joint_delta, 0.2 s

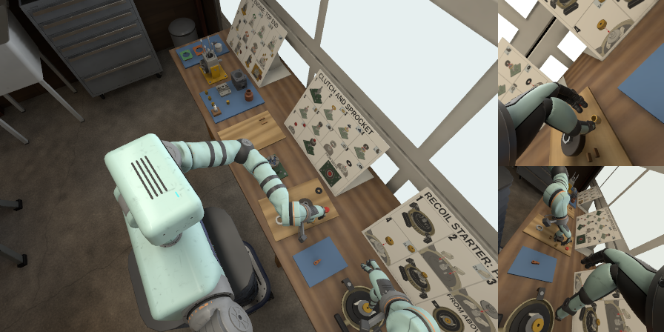R joints 33 84 -16 111 134 -84 -5, 413 -311 1132, 0 0 -100, 47 88 0, 81, tips 13 -10 103, 18 89 104, 3 90 105. L joints 60 16 -70 98 55 -112 122, 443 -51 933, 5 0 -100, -100 0 -5, 26, tips 13 -20 105, 20 -59 105, 5 -58 105. Torso joints 328. Base. Camera 141 -257 1950, 16 45 -88, 90 -44 -6

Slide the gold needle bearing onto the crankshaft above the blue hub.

R499499500500499501499500t500500500m500500500 L499501484490487521501499t500500500i500501500m500501500 T501 B500500500
